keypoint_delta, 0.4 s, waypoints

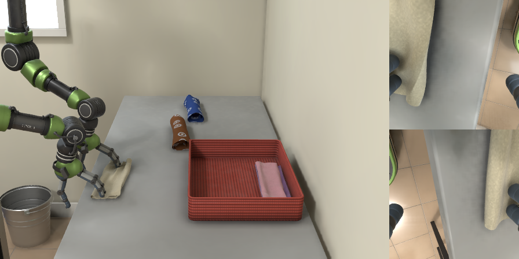R -357 795 1391, 38 93 -2, 93 -38 -2, 110, tips 0 -64 146, 12 63 147, -12 63 147. L -339 795 1602, 37 93 -1, -93 37 2, 111, tips 0 65 146, 12 -64 147, -12 -64 147. Base. Camera 1587, 0 37 93, 100 0 0

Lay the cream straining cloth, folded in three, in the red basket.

R488507500537492500491495501t500510502i500492501m500492501 L485507500541491499490496500t500489502i500509502m500509502 B500500500
